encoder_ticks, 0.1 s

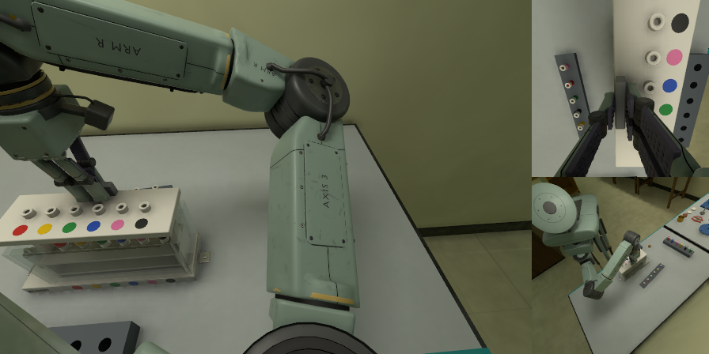R joints -16 109 -61 106 -62 110 -167, 338 391 195, 0 0 -100, -87 -50 0, 12. Torso joints 610. Base. Head 26 46. Camera 228 35 481, 62 30 -72, 44 -90 0
1862,3289,1349,3256,1340,3302,143,12,610,0,0,2048,2344,2572

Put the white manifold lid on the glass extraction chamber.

1862,3281,1347,3258,1339,3300,138,6,610,0,0,2048,2344,2572
